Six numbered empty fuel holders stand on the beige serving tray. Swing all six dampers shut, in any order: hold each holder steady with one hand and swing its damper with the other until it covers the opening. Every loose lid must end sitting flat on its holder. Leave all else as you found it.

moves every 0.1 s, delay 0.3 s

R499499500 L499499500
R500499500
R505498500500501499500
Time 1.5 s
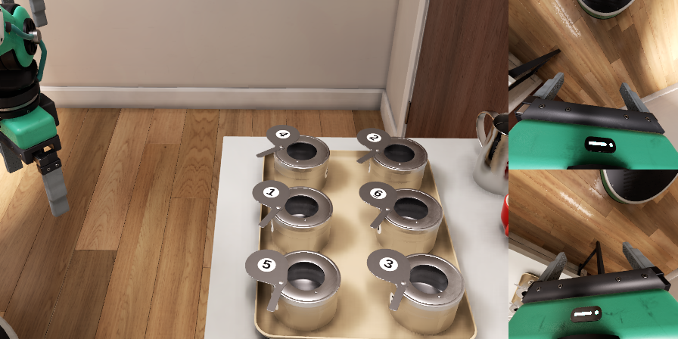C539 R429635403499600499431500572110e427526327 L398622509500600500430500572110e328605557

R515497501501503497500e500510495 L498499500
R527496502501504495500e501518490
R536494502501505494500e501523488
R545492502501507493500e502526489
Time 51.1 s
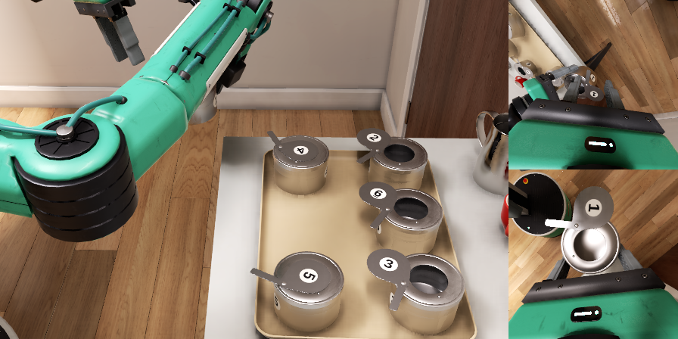C539 R476640462466591524558500581086e458596363 L453619462532594487440530574045e365590525

hold
hold
L500505499500500500477
L502512499
L505519498500501500500
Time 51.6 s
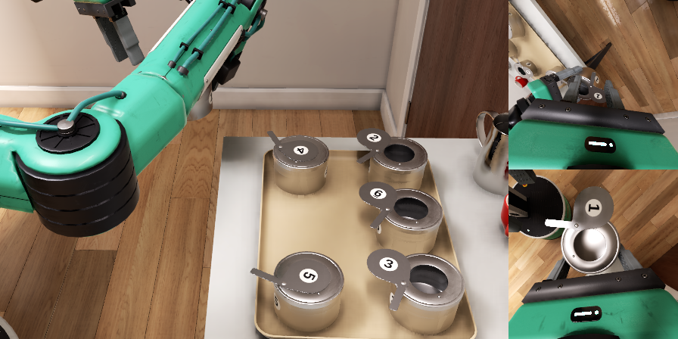C539 R475640464466591525559500581086e458595364 L453619461532594487440530574045e365590525

L506522497
L505518497e502508495
L502511498500500499490
L500504499
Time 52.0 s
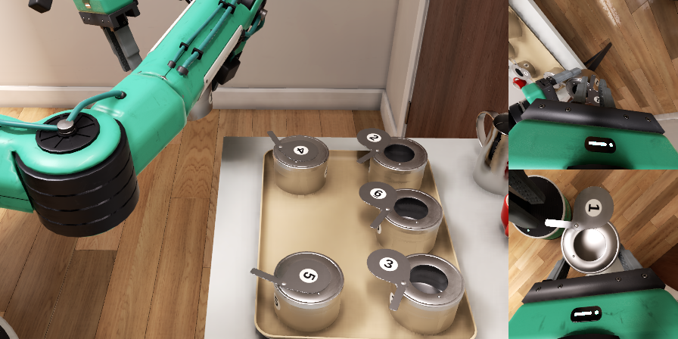C539 R475640464466591525559500581086e458595364 L455624461531594487441530575022e365593524

L499501500500501500500
L498499501502505499500
L496499503504511498500
L495499505507519498500
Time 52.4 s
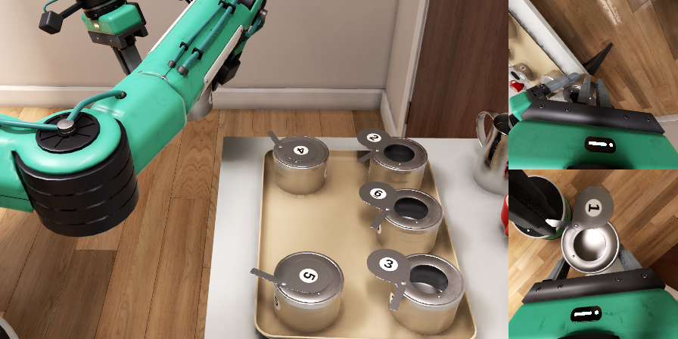C539 R475640464466591525559500581086e458595364 L457630460532594487441530575012e366596523

L495499507509526497500
L496499507509528496500
L496500508509528496500
L496500510509528496500e498495506
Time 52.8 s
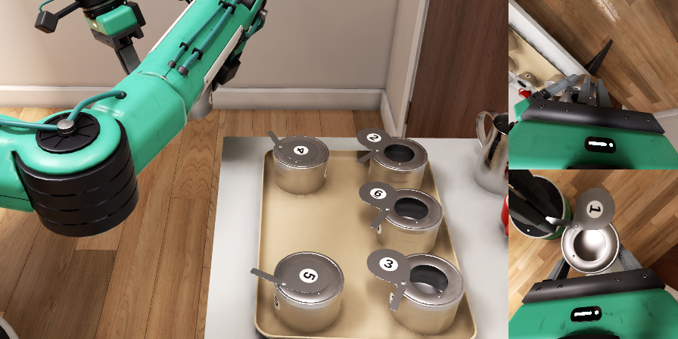C539 R475640464466591525559500581086e458595364 L456631461532594488456526586012e365596524

Re501501502 L497499510510528496500e496496506
L498499510510529496500e499498503
L499500510509529497500e498499503
L501497510509528496500e498499503
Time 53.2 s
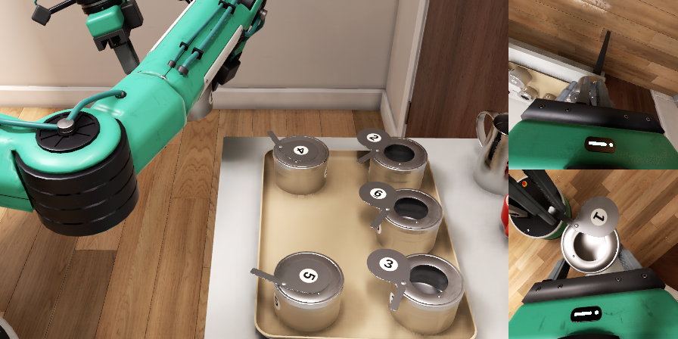C539 R475640464466591525559500581086e458594364 L455631465532594487497514599012e364595527

L501499510510528496500e498500502
L502498510510528496500
L503499509510528496500
L505498509509529496500
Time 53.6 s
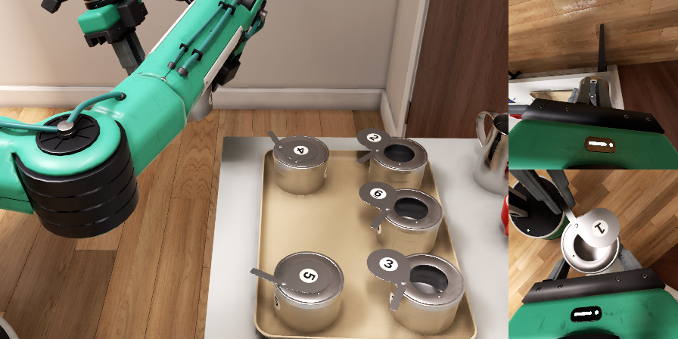C539 R475640463466591525559500581086e458595364 L455631469532594487540499591012e362594530

L506498508509528496500
L506498507509527496500
L506498505509525496500e504496494
L504499504507518497500
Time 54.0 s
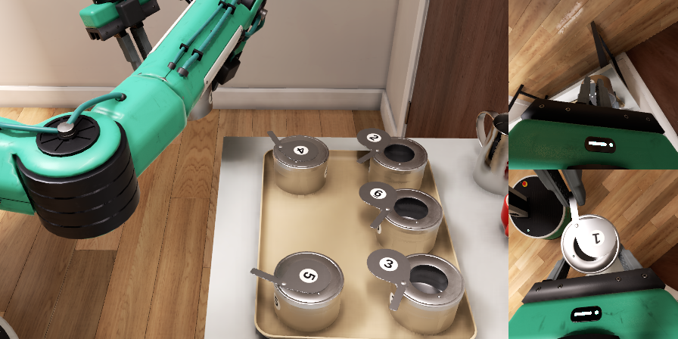C539 R475640464466591525559500581086e458596364 L457631474532594487575484565012e362593530

L502499502504511498500
L500499501502506499500
R498498500500500500500
hold
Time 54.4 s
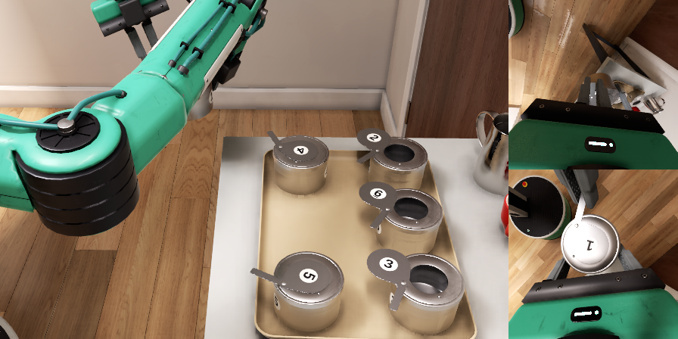C539 R475640464466591525559500581086e458595364 L460630476532594488591473532012e362592529

hold
L499499500500500500508
hold
hold
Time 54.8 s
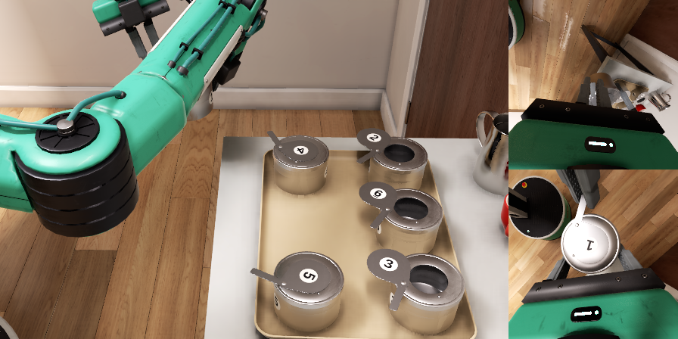C539 R475640464466591525560500580086e458595364 L461631476532594488592472526013e363592529

hold
L497495500
L494488501
R499498500 L491479503499497500500
L488469503499494501500
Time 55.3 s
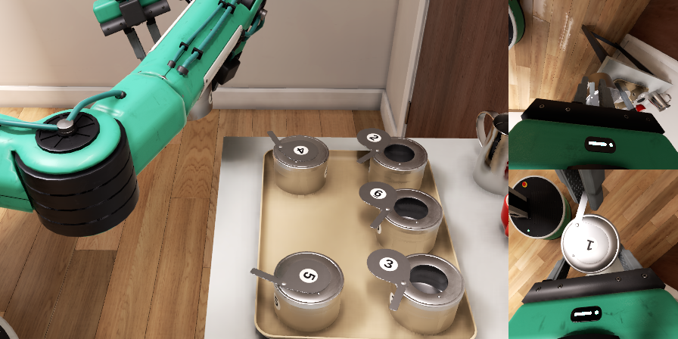C539 R475640464466591525559500581086e458595364 L461631476532594488592472526021e363592529

R502498497500499500500 L488472501499487504503
R507498490500498500500 L491486497498479506500e504486490
R516499480500497500500 L495498493497474507500e507491485
R527499468500495500500 L496500492496472507500
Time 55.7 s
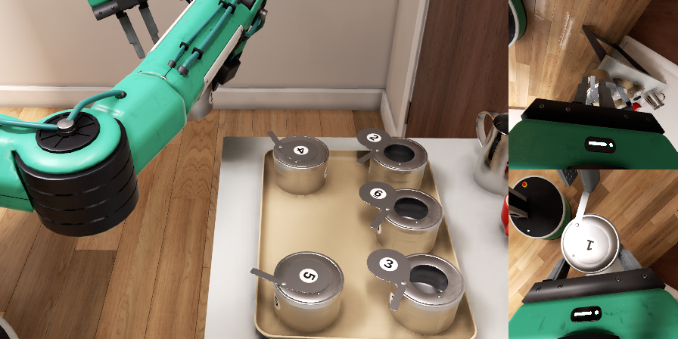C539 R475640464466591525559500580086e458595364 L458622477532594488591473531021e361588531

R534498461500493500500 L495500492495472507505
R536498458500492500500 L495499493495473506500
R537499456500492499500 L496499492494473505503
R538499455500493499500e501498501 L496499492493472505500
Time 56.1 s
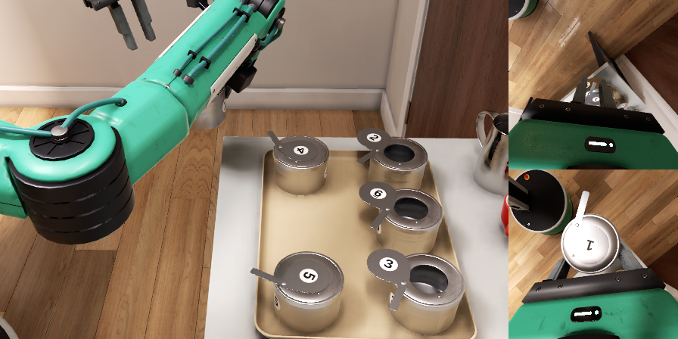C539 R483640455465591523555500584086e457595360 L456619475525597494576484563024e363583526

R539498455499492499500e502498505 L496499491493472504500
R539498455499492499500e503498510 L496499492493473503500
R536503457499492500500e505500515 L496499492492473502505
R534508460500493500500e507501520 L497499491491472501500
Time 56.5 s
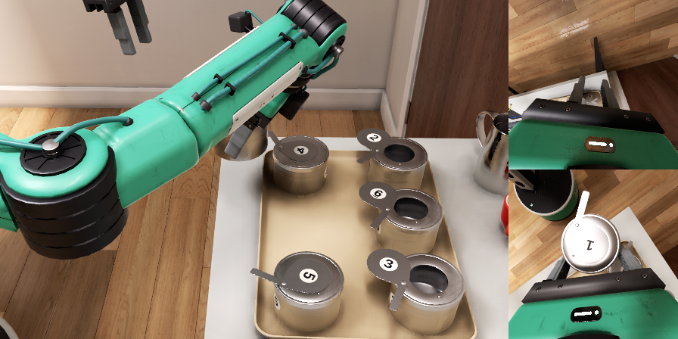C539 R500640436462590520545500589086e456596358 L454619471519598494543497590032e365584522

R526519470500495499500 L497499491491472500503
R513531484499497499500 L497499491492472500500e498501502
R503537495 L498498492492473499500
R500535499 L498498492492473498500
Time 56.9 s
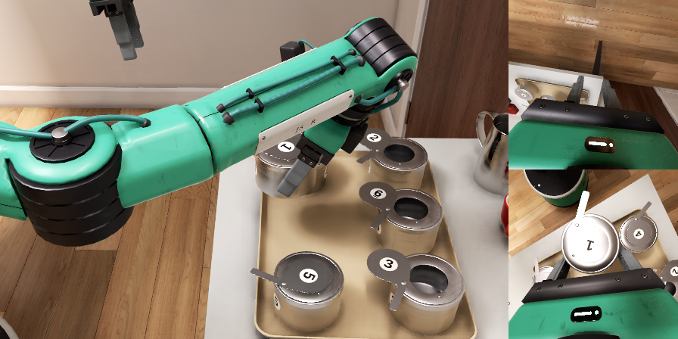C539 R517642417459590515534500594086e458595362 L454619468518598490502510600037e366584522

R499526500 L498499493493476497504
R498517500 L498499494494480497500
R498508500 L498498496496485498500
L498498497497489498500
